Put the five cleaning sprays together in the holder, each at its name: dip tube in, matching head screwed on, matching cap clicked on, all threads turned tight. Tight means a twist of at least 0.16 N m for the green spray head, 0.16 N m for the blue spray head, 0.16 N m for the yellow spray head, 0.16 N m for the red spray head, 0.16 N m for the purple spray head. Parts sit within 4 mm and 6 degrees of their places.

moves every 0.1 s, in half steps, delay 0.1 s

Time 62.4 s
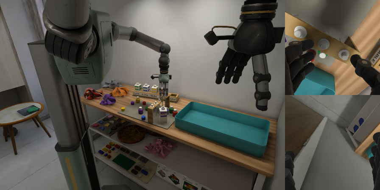C524 R561543345499600501498499600126t500425645i523574647m500574647r477574647e488457327 L536628535501600499512501599061t500540645i523461647m500461647r477461647e482528576

L485502387498484501500e559520467
L485502385498484501500e565518461
L486502395500486500500e564520457
L487506406500486500500e563512455
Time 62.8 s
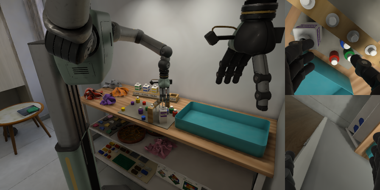C524 R561543344499600501498499600126t500425645i523574647m500574647r477574647e488457327 L534629514500600499502501600061t500540645i523461647m500461647r477461647e491531571

L488512428500490500500e552506460
L493518458500494500500e532506475
L496518482
hold
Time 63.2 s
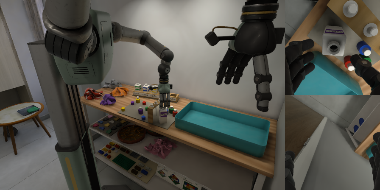C524 R561544344499600501498499600126t500425645i523574647m500574647r477574647e488456327 L532632500500600499496501600061t500540645i523461647m500461647r477461647e502533563

hold
L498498501
hold
L496506501
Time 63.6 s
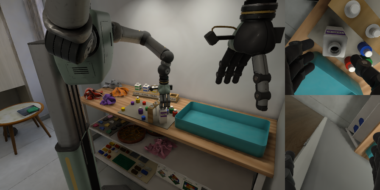C524 R561543344499600501498499600126t500425645i523574647m500574647r477574647e488456327 L532633500500600499496501600061t500540645i523461647m500461647r477461647e503534562

L493522504
L491540505
L493556504
L496554501
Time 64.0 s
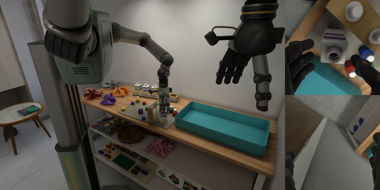C524 R561543344499600501498499600126t500425645i523574647m500574647r477574647e488457327 L532639501500600499496501600061t500540645i523461647m500461647r477461647e502536562

L498540501
L498522501
hold
L497500499
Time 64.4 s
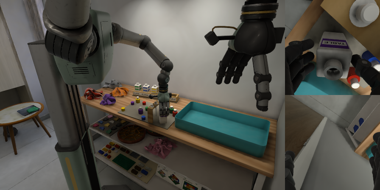C524 R561543344499600501498499600126t500425645i523574647m500574647r477574647e488456327 L532647501500600499496501600061t500540645i523461647m500461647r477461647e502541560

Lt500498500i500502500m500502500r500502500
Lt500495500i500505500m500505500r500505500
hold
Lt500495500i500505500m500505500r500505500
Lt500495500i500505500m500505500r500505500
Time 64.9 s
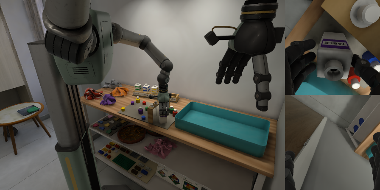C524 R561543344499600501498499600126t500425645i523574647m500574647r477574647e488456327 L532647501500600499496501600053t500536645i523466647m500466647r477466647e502541560

Lt500495500i500505500m500505500r500505500
Lt500495500i500505500m500505500r500505500
Lt500501500i500502500m500505500r500501500
Lt500496499m500501499r500502499
Lt500491498i500504499m500503499r500504499
Lt500485497i500506499m500505499r500506499
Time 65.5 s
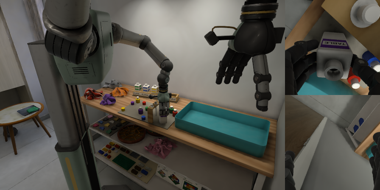C524 R561543344499600501498499600126t500425645i523574647m500574647r477574647e488456327 L532647501500600499496501600047t500535645i523469647m500469647r477469647e502541560

Li500507498m500506499r500506499
Lt500486497m500507499r500507499
Lr500508499
Li500508499
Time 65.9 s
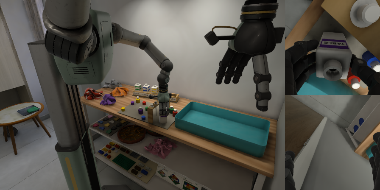C524 R561543344499600501498499600126t500425645i523574647m500574647r477574647e488456327 L532647501500600499496501600046t500532645i523470647m500469647r477469647e502541560

hold
hold
L498480501
L498458501500502500500
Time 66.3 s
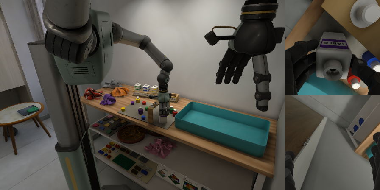C524 R561543344499600501498499600126t500425645i523574647m500574647r477574647e488456327 L532646501500600499496501600045t500532645i523470647m500470647r477470647e502540560

L499432504500506500500
L502410506499508498500
L504396511500510500500e498432521
L505392522500512500500e499416517
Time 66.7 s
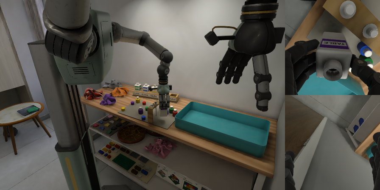C524 R561543344499600501498499600126t500425645i523574647m500574647r477574647e488457327 L532628502501600499501501600045t500532645i523470647m500470647r477470647e501530564

L511394534500512500500e488404523
L516404550501512502500e478406524
L524426570501512502500e464432526
L530448589500512500500e454460527
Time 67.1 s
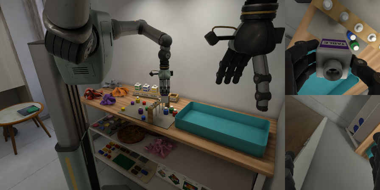C524 R561543344499600501498499600126t500425645i523574647m500574647r477574647e488456327 L536608513501600499511501599045t500532645i523470647m500470647r477470647e495512570

L531476599501510502500
L537492604500510500500
L538500606500512500500
L538500606502512499500
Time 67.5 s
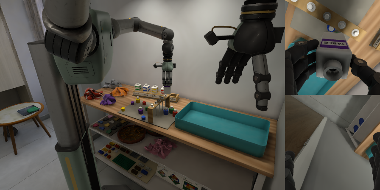C524 R561543345499600501498499600126t500425645i523574647m500574647r477574647e488456327 L543605532500600498518502598045t500532645i523470647m500470647r477470647e487511574

L537500604502512499500
L535502604502512499500
L534506602502512499500
L534512602502512499500e520496490
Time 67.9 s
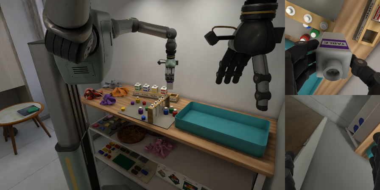C524 R561543345499600501498499600126t500425645i523574647m500574647r477574647e488456327 L552606558500600498528502596045t500532645i523470647m500470647r477470647e484512576

L536522602502512499500
L535530598501512497500
L531546591502512499500
L527562578502510499500
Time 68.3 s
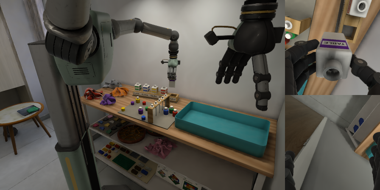C524 R561543345499600501498499600126t500425645i523574647m500574647r477574647e488457327 L560613580500600498536502593045t500532645i523470647m500470647r477470647e491514572

L519572555502510499500
L511574534501510497500
L502560514501506497500
L499540503502502499500
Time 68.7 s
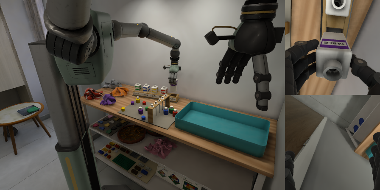C524 R562543345499600501498499600126t500425645i523574647m500574647r477574647e488457327 L563629588500600498542502591045t500532645i523470647m500470647r477470647e500522566

L497518499502502499500
hold
hold
hold
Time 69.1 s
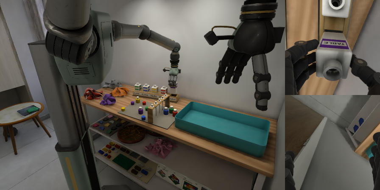C524 R561543345499600501498499600126t500425645i523574647m500574647r477574647e488457327 L563632588500600499543501590045t500532645i523470647m500470647r477470647e501524566

L499504498
L499512498
L499516496
L497514497
L497514497
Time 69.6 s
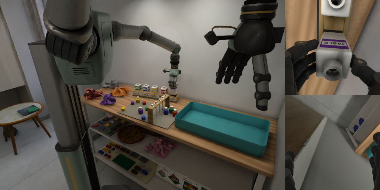C524 R561543345499600501498499600126t500425645i523574647m500574647r477574647e488457327 L564634588500600499543501590045t500532645i523470647m500470647r477470647e502525565

L497516497
L497524497
L497530499
L497532499
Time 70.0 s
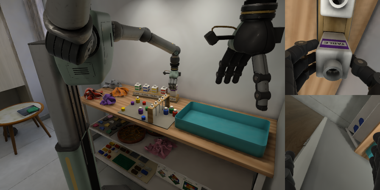C524 R561543345499600501498499600126t500425645i523574647m500574647r477574647e488457327 L564640588500600498543501590045t500532645i523470647m500470647r477470647e504530562

L497532499
L497524497
L497516499
L497508499
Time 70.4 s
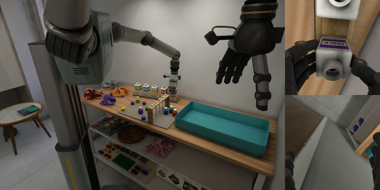C524 R561543345499600501498499600126t500425645i523574647m500574647r477574647e488457327 L564646588500600498543501590045t500532645i523470647m500470647r477470647e505534560

L495504497
hold
hold
L497496499
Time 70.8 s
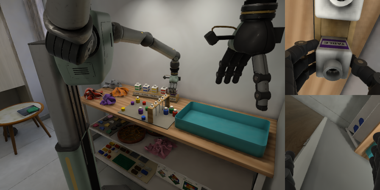C524 R561543345499600501498499600126t500425645i523574647m500574647r477574647e488457327 L564648588500600498543501590045t500533645i523470647m500470647r477469647e506535559

hold
Lt500490498i500506499m500505499r500506499
Lt500497500i500502500m500502500r500502500
Lt500501500i500499500m500499500r500499500
hold
Lt500501500i500499500m500499500r500499500
Li500499500m500499500r500499500
Lt500503500i500497500m500497500r500497500
Lt500505500i500494500m500495500r500495500
Li500495500
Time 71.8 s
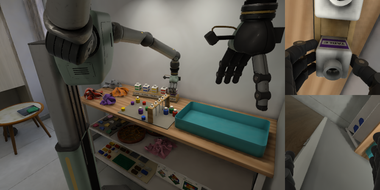C524 R561543345499600501498499600126t500425645i523574647m500574647r477574647e488457327 L564648588500600499543501590053t500536645i523466647m500466647r477466647e506535559

Lt500502500
L497494499
L497480499
L495460497
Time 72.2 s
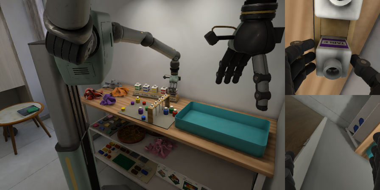C524 R561543345499600501498499600126t500425645i523574647m500574647r477574647e488457327 L564646588500600499543501590057t500539645i523463647m500463647r477463647e505534560

L493436492500498500500
L488420481t500498500i500502500m500502500r500502500
L474424456t500495500i500506500m500505500r500506500
L461440429t500491500i500509500m500509500r500509500
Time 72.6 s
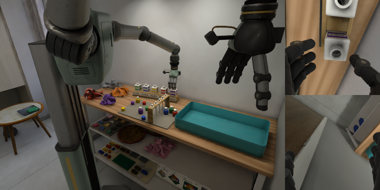C524 R561543345499600501498499600126t500425645i523574647m500574647r477574647e488457327 L562633586501600499542501591056t500538645i523464647m500464647r477464647e500526566

L450462409500498500500t500489500i500511500m500511500r500511500
L448480401t500488500i500512500m500512500r500512500e457482524
L447492397498498501500t500497499i500502499m500501499r500502499e469490516
L449498399t500495499i500504499m500503499r500503499e482498510
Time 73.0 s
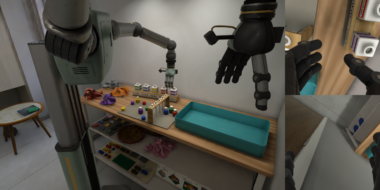C524 R561543345499600501498499600126t500425645i523574647m500574647r477574647e488456327 L551626564501600499541500591033t500527645i523476647m500476647r477476647e486519575

L450500409t500498500i500503500m500502500r500503500e487500506
L459498425498498501500t500495500i500505500m500504500r500505500
L471506448i500504500m500504500
L483514472t500499500i500501500m500501500r500501500
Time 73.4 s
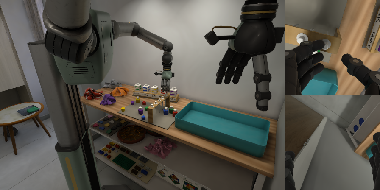C524 R561543344499600501498499600126t500425645i523574647m500574647r477574647e488456327 L543626549501600499540501592029t500524645i523479647m500478646r477479647e483519576

L494510489t500496499i500503499m500502500r500502499
L497502497t500498500i500501500m500502500r500501500
Lm500501500
Lt500495499i500503500m500502500r500503500
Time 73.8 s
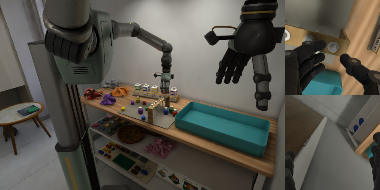C524 R561543345499600501498499600126t500425645i523574647m500574647r477574647e488456327 L542628546500600498540501592023t500521645i523481647m500480646r477481646e484520576

L497500499t500501500i500500501m500499500r500499500
L496514501502500499500t500500501i500500501m500501500r500500501
L493528504t500501501i500499500r500499500
L494530502
L497526499
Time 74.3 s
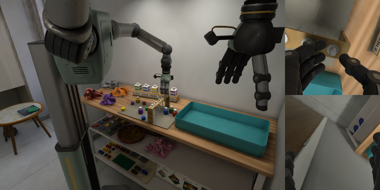C524 R561543344499600501498499600126t500425645i523574647m500574647r477574647e488456327 L541632547500600499540501592023t500521645i523481647m500480646r477481647e484521576

L497514499
hold
hold
Lt500498500i500502500m500501500r500501500
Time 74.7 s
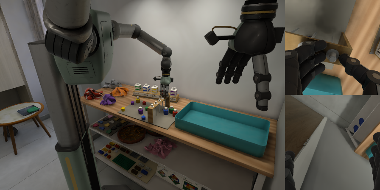C524 R561543344499600501498499600126t500425645i523574647m500574647r477574647e488456327 L541635547500600499540501592022t500520645i523481647m500481646r477481646e485522575

Lt500495500i500505500m500504500r500505500
Lt500495500
Lt500495500i500505500m500504500r500505500
Lt500495500i500505500m500504500r500505500
Lt500495500i500505500m500504500r500505500
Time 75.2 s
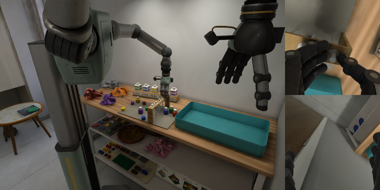C524 R561543345499600501498499600126t500425645i523574647m500574647r477574647e488456327 L541635547500600499540501592013t500516645i523486647m500485646r477486646e485522575

Lt500495500i500505500m500504500r500505500
Lt500500499i500505500m500499500r500505500
L497500499t500500499i500505500r500505500
Li500505500r500505500
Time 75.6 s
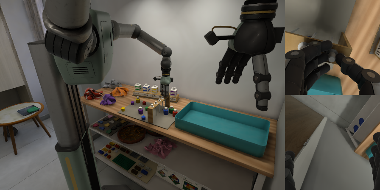C524 R561543345499600501498499600126t500425645i523574647m500574647r477574647e488456327 L541635547501600499540501592010t500513646i523491647m500486647r477491647e485522575

Lt500496499i500501499m500503499r500500499
Lt500493498i500501499m500504499r500500499
hold
Lm500504499
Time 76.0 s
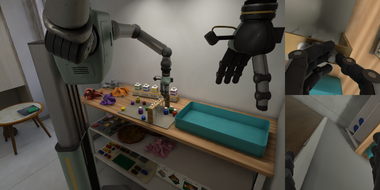C524 R561543345499600501498499600126t500425645i523574647m500574647r477574647e488456327 L541635547500600499540501592009t500512645i523495646m500485647r477493646e485522575

hold
Lm500505499
hold
L497496499
L497482499
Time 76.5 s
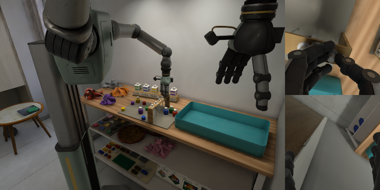C524 R561543345499600501498499600126t500425645i523574647m500574647r477574647e488456327 L541635547501600499540501592009t500512645i523495646m500485647r477493646e485522575

L497464499
L499438498
L499416498
L497404499
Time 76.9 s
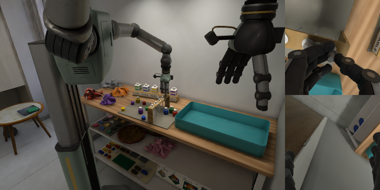C524 R561543345499600501498499600126t500425645i523574647m500574647r477574647e488456327 L541628547501600499540501592009t500511644i523495646m500485647r477493646e483520576

L498408501
L505424509
L512448524499500503500
L526468548e509482495
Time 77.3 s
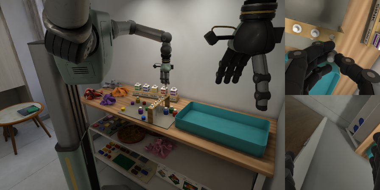C524 R561543344499600501498499600126t500425645i523574647m500574647r477574647e488456327 L542608548501600499540500592009t500511644i523495646m500485647r477493646e478514578

L537486572499500503500
L547494588496500501500
L548498592496500501500
L548498592498500501500
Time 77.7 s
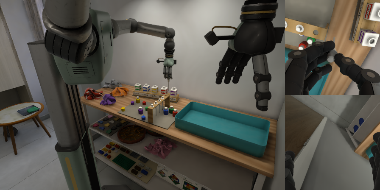C524 R561543344499600501498499600126t500425645i523574647m500574647r477574647e488456327 L549605562499600497540503592009t500511644i523495646m500485647r477493646e481513577

L547496590498500501500
L540496582t500496499m500506498r500501500
L534498569500500500500
L524502549
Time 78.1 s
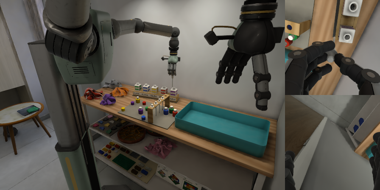C524 R561543345499600501498499600126t500425645i523574647m500574647r477574647e488456327 L561605583498600494540506591009t500511645i523495646m500485647r477494646e494513570

L513504527
L504504511
hold
Li500501500m500507498
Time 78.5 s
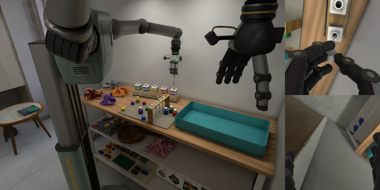C524 R561543345499600501498499600126t500425645i523574647m500574647r477574647e488456327 L564606589498600494540506591009t500511645i523495646m500485647r477494646e499514568

hold
hold
L497504497502500499500
L497510497
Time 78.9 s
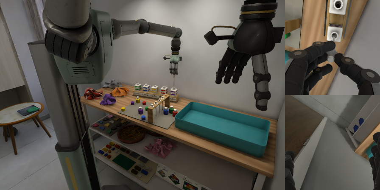C524 R561543345499600501498499600126t500425645i523574647m500574647r477574647e488456327 L564606589498600495540506592009t500511645i523495646m500485647r477494646e498514568

L497510497502500499500
L497512497504500499500
L495518497
L495524497
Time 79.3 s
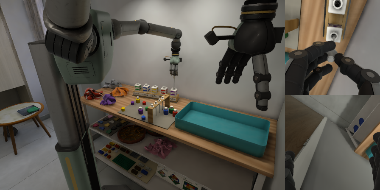C524 R561543345499600501498499600126t500425645i523574647m500574647r477574647e488456327 L564609589499600496540504592009t500511645i523496646m500485647r477494646e498515568

L497536497
L499552496
L497562499
L497564499
